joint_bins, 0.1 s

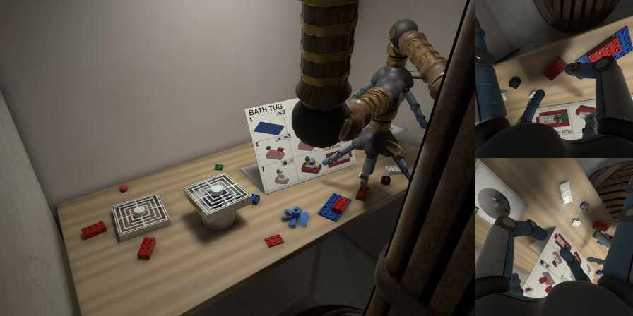R joints 16 -11 15 118 3 -107 -120, 390 -444 969, 0 0 -100, 0 100 0, 42, tips 0 -31 163, 146 0 157, 0 31 163, -146 0 157. L joints -41 12 -33 77 6 -86 10, 281 -252 835, 0 0 -100, -44 90 0, 66, tips 0 43 175, 145 0 158, 0 -43 175, -143 0 160. Torso joints 638. Base. Camera -222 566 1432, 73 -46 -51, -54 -84 -2

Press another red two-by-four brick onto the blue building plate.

128 128 128 128 128 128 128 55 128 128 128 128 128 128 128 128 128 128 128 128 127 129 128 125 128 130 128 86 128 128 128 128 128 128 128 128 128 127 128 128 128 128 128 128
